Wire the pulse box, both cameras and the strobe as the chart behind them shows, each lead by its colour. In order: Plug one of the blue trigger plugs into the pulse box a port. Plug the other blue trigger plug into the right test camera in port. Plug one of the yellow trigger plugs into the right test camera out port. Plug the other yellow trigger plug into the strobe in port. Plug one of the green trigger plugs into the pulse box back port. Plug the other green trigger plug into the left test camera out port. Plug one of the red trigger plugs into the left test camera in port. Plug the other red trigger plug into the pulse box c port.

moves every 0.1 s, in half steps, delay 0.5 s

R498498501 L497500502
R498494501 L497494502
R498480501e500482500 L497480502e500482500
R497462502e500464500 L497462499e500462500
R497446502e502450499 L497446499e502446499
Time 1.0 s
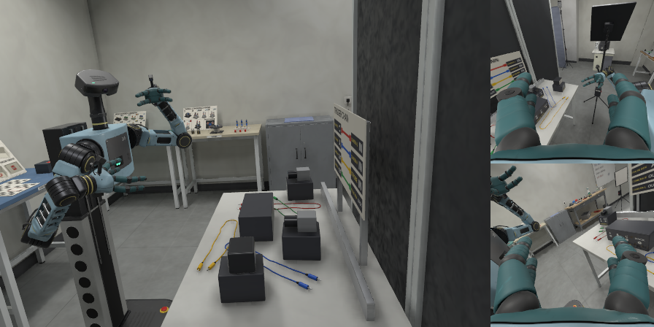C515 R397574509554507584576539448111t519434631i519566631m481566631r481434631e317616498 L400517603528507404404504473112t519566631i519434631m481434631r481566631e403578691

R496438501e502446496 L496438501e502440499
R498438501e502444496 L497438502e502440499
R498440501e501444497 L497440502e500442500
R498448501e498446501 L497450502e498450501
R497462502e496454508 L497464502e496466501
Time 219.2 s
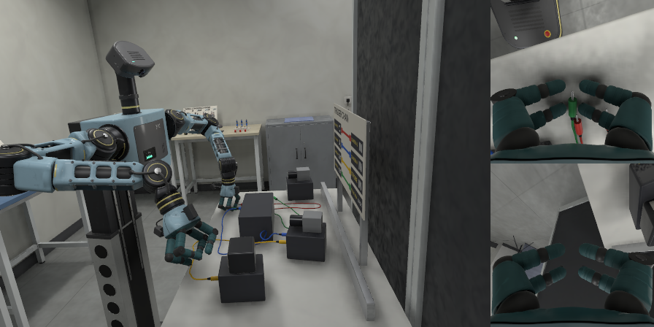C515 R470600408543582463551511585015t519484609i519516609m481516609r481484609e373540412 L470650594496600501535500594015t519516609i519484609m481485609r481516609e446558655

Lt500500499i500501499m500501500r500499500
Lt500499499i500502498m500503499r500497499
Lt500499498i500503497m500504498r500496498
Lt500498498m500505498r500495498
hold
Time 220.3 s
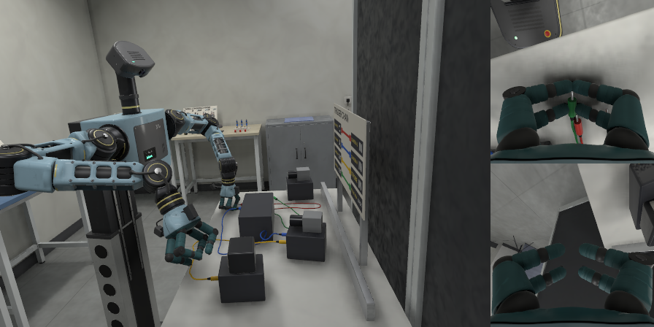C515 R470600408543582463551511585015t519484609i519516609m481516609r481484609e373540412 L470650594496600501535500594000t519506608i519493608m481489608r481511608e446558655

L463470475500436500500
L464472460500422500500
L468474446500416500500
L473478431500412500500e538532476
L478482421498412501500e549540465
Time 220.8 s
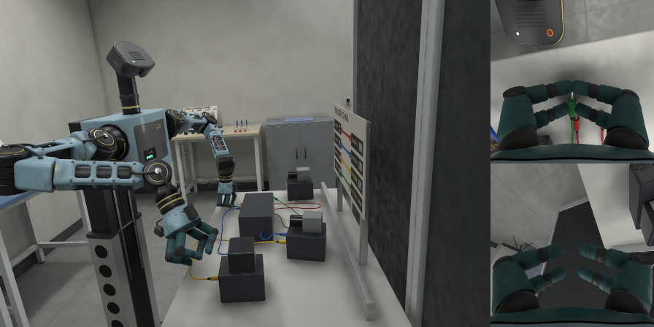C515 R470600408543582463551511585015t519484609i519516609m481516609r481484609e373540412 L467646594496600501523500597000t519506608i519494607m481489608r481511608e444556656

L483486411498412501500
L484490402500414500500
L488496391500416500500
L491502382499420498500
L494506370497426499500
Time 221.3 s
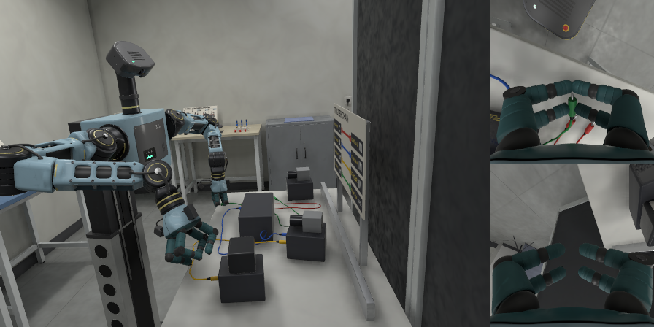C515 R470600408543582463551511585015t519484609i519516609m481516609r481484609e373540412 L460640583497600499465500594000t519506608i519494607m481489608r481511608e446558654

L493510362497432499500
L493516356497442499500e536574359
L492520354497450499500
L491522350497460499500
L489522353497468499500
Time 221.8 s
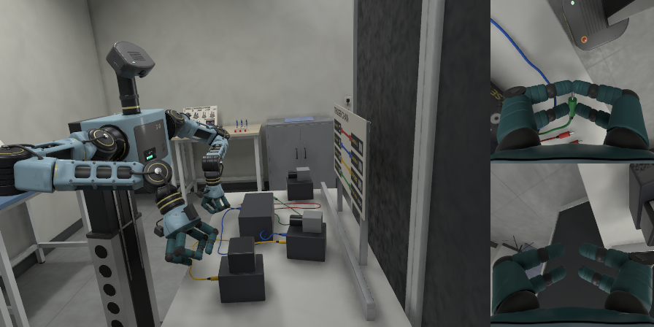C515 R470600408543582463551511585015t519484609i519516609m481516609r481484609e373540412 L458639560498600498417499555000t519506608i519494607m481489608r481511608e459572640

L488520366497478499500
L490520384497484499500
L493520409497490499500
L495520432e490502431
L496520455497498499500
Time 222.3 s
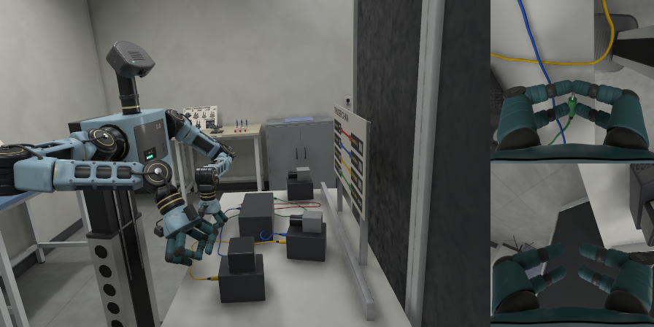C515 R470600408543582463551511585015t519484609i519516609m481516609r481484609e373540412 L457643529499600497402499519000t519506608i519494607m481489608r481511608e467588610

L497518475
L498512490
hold
L500500500
hold
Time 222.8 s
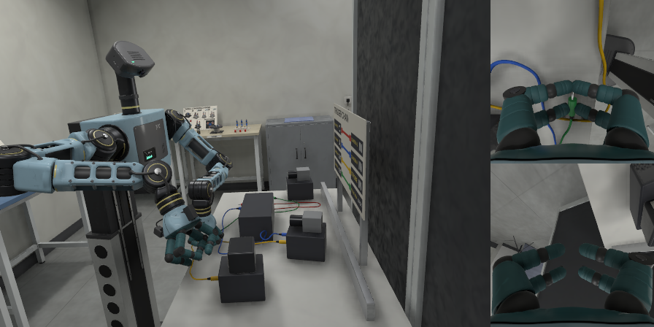C515 R470600408543582463551511585015t519484609i519516609m481516609r481484609e373540412 L455648506499600497400499509000t519506608i519494607m481489608r481511608e464593585

hold
hold
L499500503
hold
hold
hold
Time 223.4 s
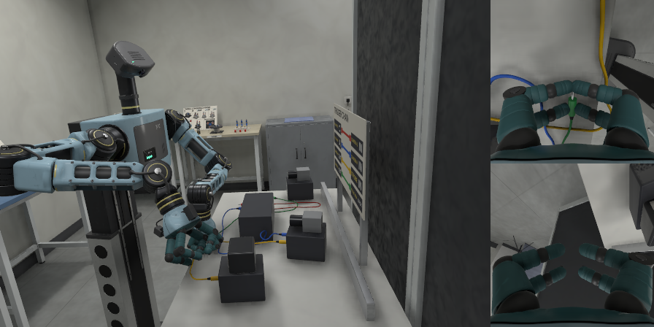C515 R470600408543582463551511585015t519484609i519516609m481516609r481484609e373540412 L455650504499600496400500509000t519506608i519494607m481489608r481511608e463593582

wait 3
R497500514503508497500
R497506527508516493500 L499498504t500500499i500501498m500503497r500496497
R494512549513522489500 L499496504t500506501i500495501m500498500r500501500
R492520567516524486500 L500492506t500510502i500491502m500495501r500505501
R491524580518524485500 L500476513i500491502m500495501r500505501
R488526585518524485500 L503456526499502498500r500505501
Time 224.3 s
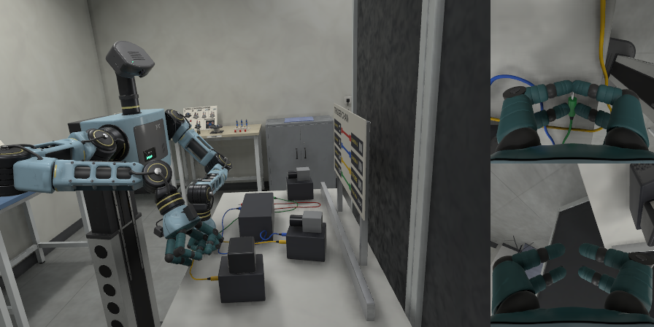C515 R470600408543582463551511585015t519484609i519516609m481516609r481484609e373540412 L455650504499600496400500509000t519506608i519494607m481489608r481511608e463593582

R488524585518522485500 L508440557494518496500t500502500r500502500
R488524585521520486500 L514432586490536491500
R489522583525518493500 L520434610491552486500
R488522583527516499500 L528438619494558483500e530446625
R489520581530516506500 L531446621499560485500e523436623
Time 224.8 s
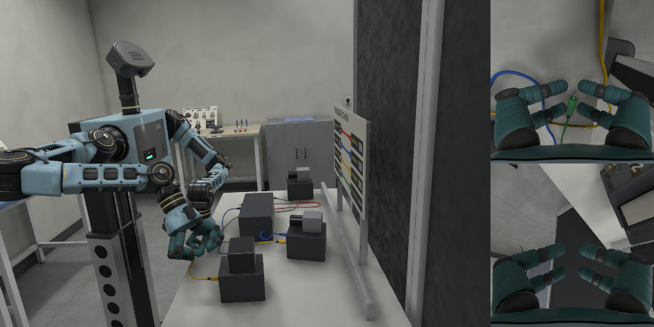C515 R469604420545582465565497576015t519484609i519516609m481516609r481484609e375542412 L455647505500600496400500509013t519515609i519486609m481485609r481515609e464593583

R488520579531516510500 L535450621506560487500
R488520579532518512500 L540454622511560490500
R486520579531518514500e544538503 L544456622514560493500
R487520581529518515500e547542506 L548458621515558495500
R487520581527518516500 L550458620515558495500
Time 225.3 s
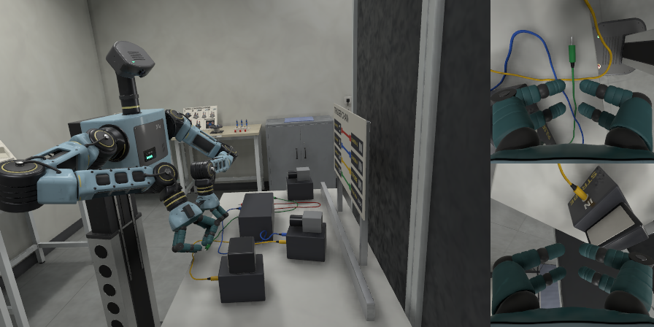C515 R467609438545585472575481563015t519484609i519516609m481516609r481484609e379548411 L460634524506599489408510538016t519516609i519484609m481484609r481516609e469587603

R488522583524520515500 L554460619514560491500
R488524583520520514500 L557460618513560489500
R488524583518520515500 L561462616513560483500
R489526583516520515500 L564464613515558477500
R487526581516522515500 L565468608518556472500
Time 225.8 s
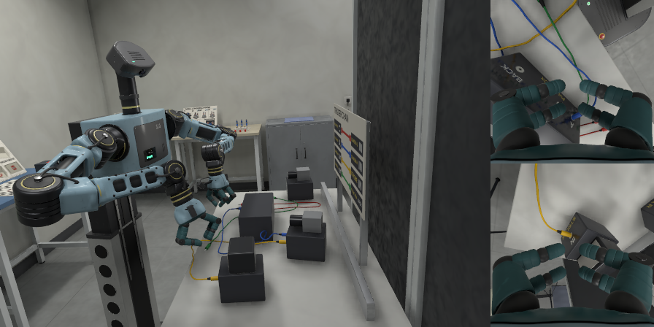C515 R464614455534593487585476548015t519484609i519516609m481516609r481484609e387557412 L469624550509599492434512574016t519516609i519484609m481484609r481516609e469572628

R487526581514522516500 L565470604522554467500
R487528581512522515500 L568470599527552463500
R489528581512522515500 L568470594532550459500
R489530581509522514500 L571470591536550459500
R489532581509522514500 L573470591540548462500
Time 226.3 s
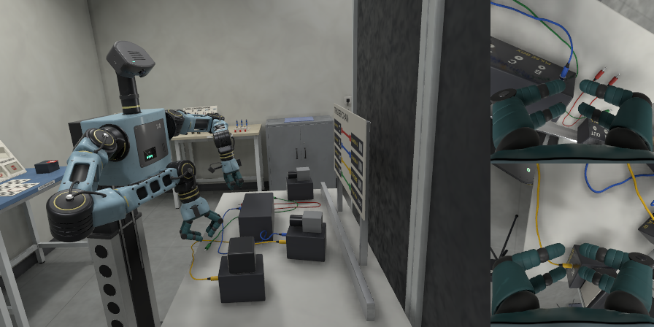C515 R462619473522598496593480531015t519484609i519516609m481516609r481484609e399569416 L482616575518598495474510596016t519516609i519484609m481484609r481516609e455556649

R487532581507522512500 L574468588542548470500
R488534579505524513500 L576466587544550480500
R488538579504524511500e537540561 L579464584545552490500
R489540574502522510500 L580462581544554499500
R490542567500518506500 L576466568541552502500
